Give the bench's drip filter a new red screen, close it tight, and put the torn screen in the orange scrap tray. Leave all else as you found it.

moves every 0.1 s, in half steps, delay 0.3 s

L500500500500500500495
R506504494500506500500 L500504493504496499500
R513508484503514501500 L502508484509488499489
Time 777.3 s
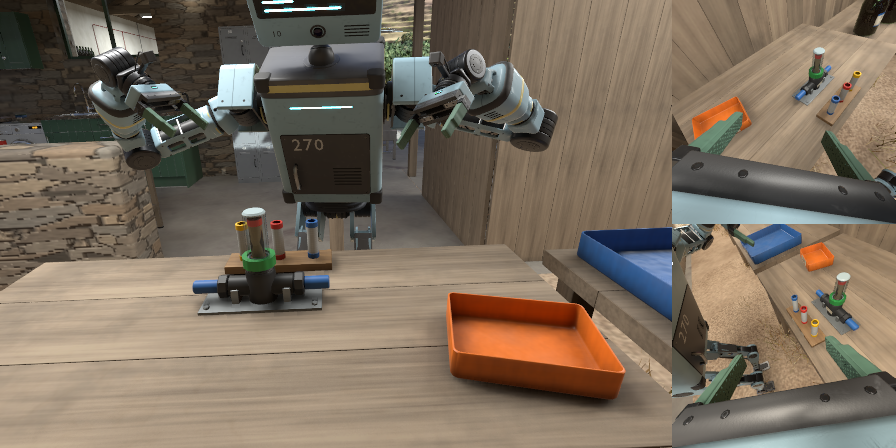C521 R416525467575563480473502404110e353543528 L542528437448558438442530576110e631535501

R526516471506526501500 L505514468518478498500
R538522456506540501500 L507522455528468499489
R546530446506548501500 L507524448531462499500
R548532442507552503497e509498463 L508524450531460496489
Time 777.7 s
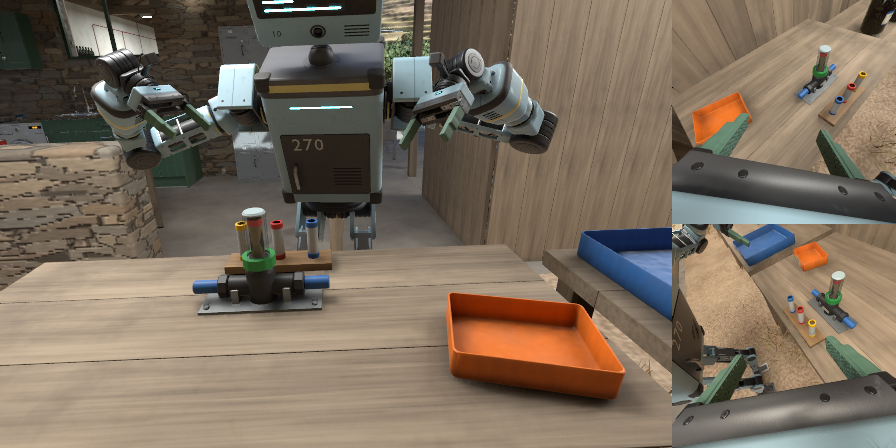C521 R419527463572564473462504407110e353543528 L543530434454563438436525573095e628537495

R548532442507554503500e519506445 L508524450531460496500
R548530442506554501500e528512429 L508526450532460498489
R548530445507554500500e541516416 L508526450532460498500e461478447
R546530446508552502500e554518407 L509524451531462496496e472458456
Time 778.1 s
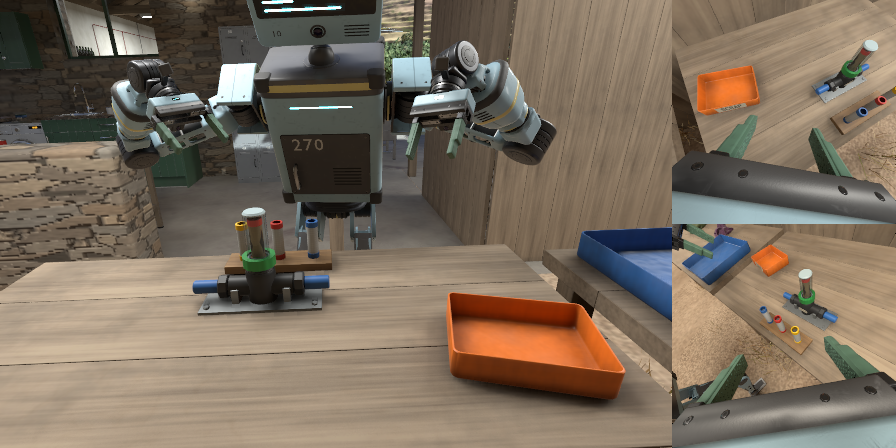C521 R431534449553568450427507432107e355542520 L545536421475580445415508551066e616539478

R546530446507552503500 L508518461527468497500e479458468
R546532446507554503497 L504514473518478498500e487468480
R545530449506554501500 L503506483509486499500e496476491
R547530451507552503497e580494417 L503502493e501484497
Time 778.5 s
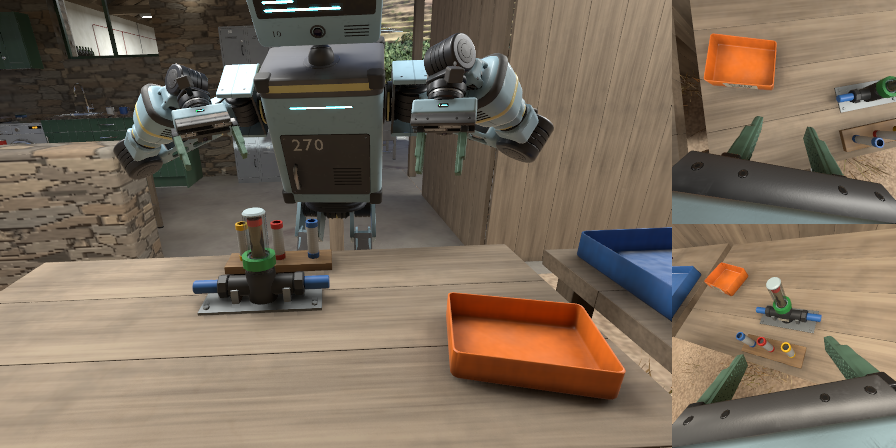C521 R441541437529572437406509466107e366546500 L546541411489591460404501528058e608532468

R545530452508552502500e572470424 L502502499501498502500e503492501
R545530452508552502500e571460430 L500500500
R546530453508552502500e577458435 L500500500500500500500
R546530453507552503500e582456442
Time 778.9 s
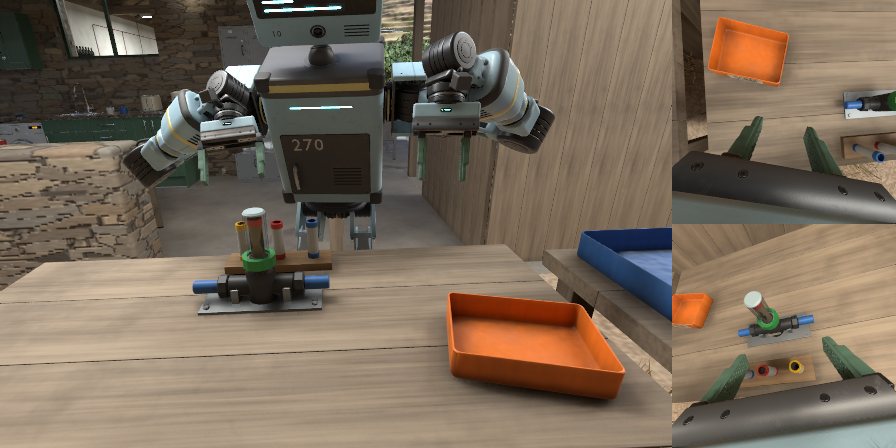C521 R450547428505575435400508501102e383545482 L547541410491592462403500524058e608528467

R547530455507552503500e589456449
R548530457507552500497e591458457
R546530458507552500500e594458465
R545530459508550502500e598458472
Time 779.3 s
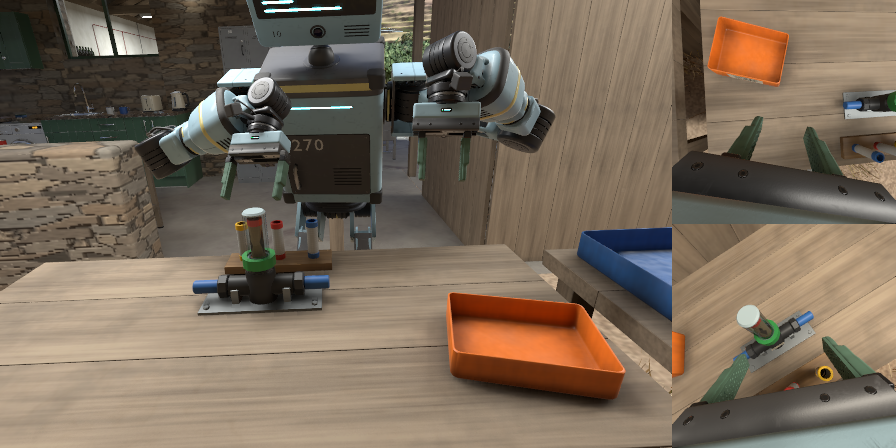C521 R460554417478579442409504541102e401535468 L547541410491592462403500524058e608528467

R539522468506540501500e586466482
R526516478503528501500e559478492
R514508488502514499500e531486496
R505504497502506499500e515490497
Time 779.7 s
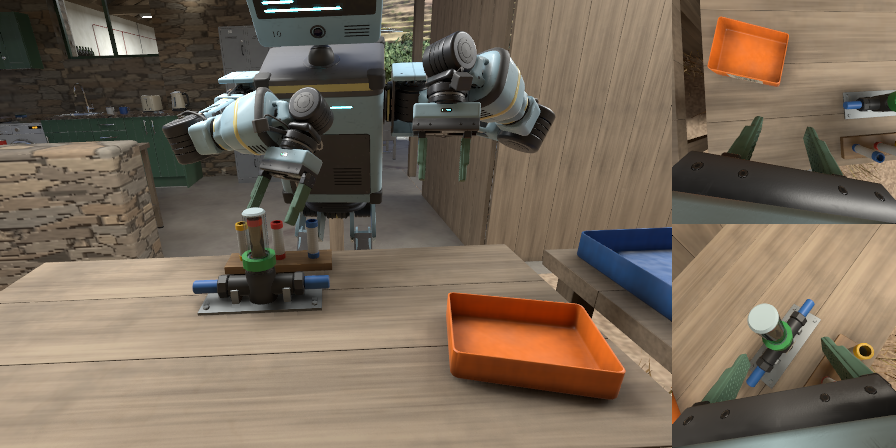C521 R470560409458581458429500571099e422526462 L547541410491592462403500524058e608528467

R502502499e502492499
hold
hold
hold
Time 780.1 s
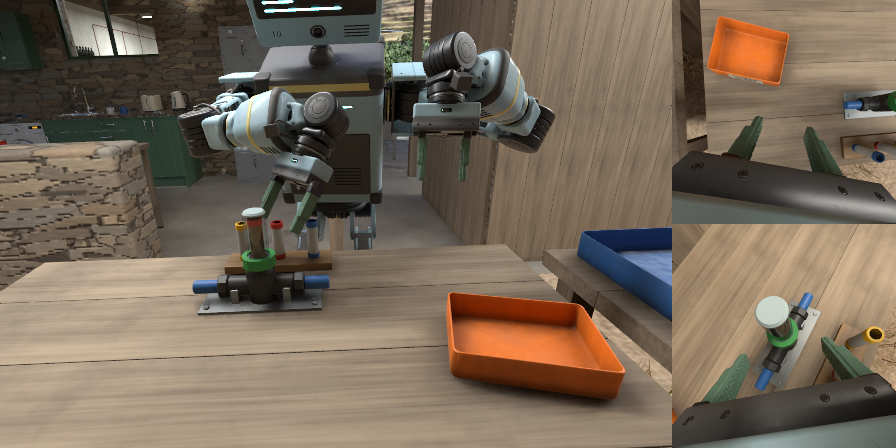C521 R472561407455581462435500576099e426524461 L547541410491592462403500524058e608528467

R499500498
R495510496e497494499
R489522490500500500494e490486499
R480540480e486486500
R473554473500500500482e488500500
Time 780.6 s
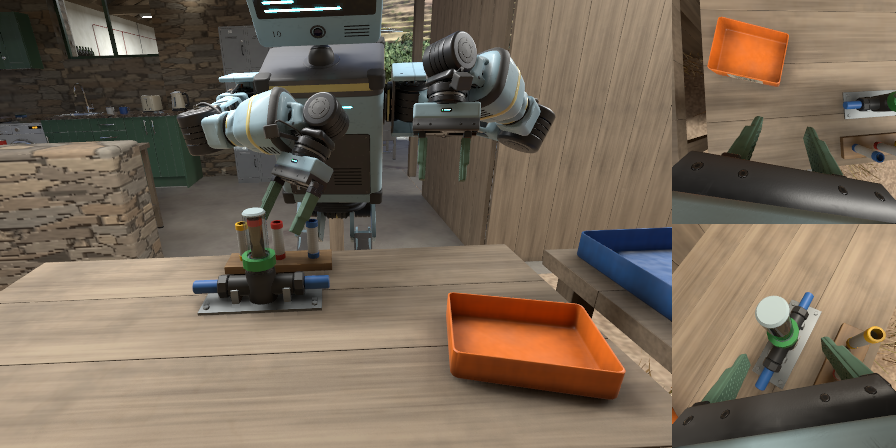C521 R471561407456581462435500576099e426523461 L547541410491592462403500524058e608528467

R471550474
R477542479500500500496
R483534485
R488524489
